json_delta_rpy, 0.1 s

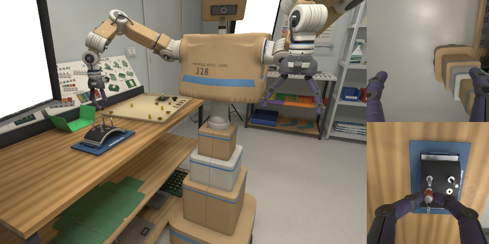R 363 -500 165, 0 0 -100, 0 100 0, 10, tips 0 -13 146, 0 14 146. L 389 332 285, 0 0 -100, 0 -100 0, 126, tips 0 75 146, 0 -74 147. Base. Camera 1063 316 485, -83 -42 -38, -45 89 -2

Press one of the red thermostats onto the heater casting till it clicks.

{"right": {"grip": 0.00}, "base": {"forward": 6.5, "left": -0.1, "turn_left": 0.0}}
